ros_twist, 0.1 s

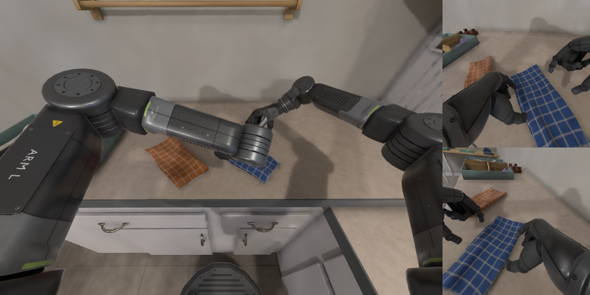R 553 -136 64, -39 27 -88, 57 82 0, 44, tips 15 7 124, 15 86 125, 7 44 74, -10 40 66, -22 39 60. L 448 -53 64, 31 -30 -90, -67 -74 1, 43, tips 15 -7 125, 15 -86 125, 6 -44 74, -10 -40 66, -22 -39 59. Base. Head 0 42. Camera 92 -2 435, 72 0 -69, 0 -100 0

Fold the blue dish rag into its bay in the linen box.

right_twist: {linear: {x: -0.012, y: 0.005, z: -0.026}, angular: {x: 0.04, y: -0.05, z: -0.27}}
right_gripper: {position: 0.044}
right_thumb: {thumb_x: 0.000, thumb_y: 0.000, thumb_z: 0.000}
right_index: {index_x: 0.000, index_y: 0.000, index_z: 0.000}
right_middle: {middle_x: 0.000, middle_y: 0.000, middle_z: 0.000}
right_ring: {ring_x: 0.000, ring_y: 0.000, ring_z: 0.000}
right_little: {little_x: 0.000, little_y: 0.000, little_z: 0.000}
left_twist: {linear: {x: 0.016, y: -0.003, z: -0.020}, angular: {x: 0.02, y: 0.06, z: 0.15}}
left_gripper: {position: 0.043}
left_thumb: {thumb_x: 0.000, thumb_y: 0.000, thumb_z: 0.000}
left_index: {index_x: 0.000, index_y: 0.000, index_z: 0.000}
left_middle: {middle_x: 0.000, middle_y: 0.000, middle_z: 0.000}
left_ring: {ring_x: 0.000, ring_y: 0.000, ring_z: 0.000}
left_little: {little_x: 0.000, little_y: 0.000, little_z: 0.000}
cmd_vel: {linear: {x: 0.000, y: 0.000}, angular: {z: 0.00}}
head: {pan: 0.00, tilt: 0.00}
